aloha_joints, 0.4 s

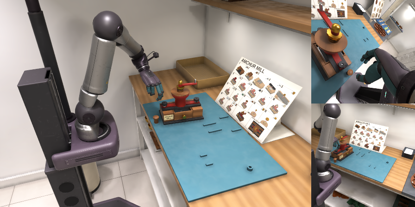R joints 8 21 60 114 -49 84 141, 377 148 174, 1 1 -100, 37 -93 0, 46, tips 15 16 124, 24 77 125, 6 77 125, -10 40 66, -22 39 60. Torso joints 687. Base. Camera 113 -861 748, 22 83 -51, 96 -28 -5
[0.135, 0.360, 1.049, 1.985, -0.849, 1.466, 2.453, 0.48, 0.015, 0.016, 0.124, 0.024, 0.077, 0.125, 0.006, 0.077, 0.125, -0.010, 0.040, 0.066, -0.022, 0.039, 0.060, 0.687, 0.000, 0.000, 0.000]

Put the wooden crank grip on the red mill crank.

[-0.005, 0.601, 0.918, 2.014, -0.949, 1.432, 2.756, 0.48, 0.015, 0.016, 0.124, 0.024, 0.077, 0.125, 0.006, 0.077, 0.125, -0.010, 0.040, 0.066, -0.021, 0.039, 0.060, 0.688, 0.000, 0.000, 0.000]
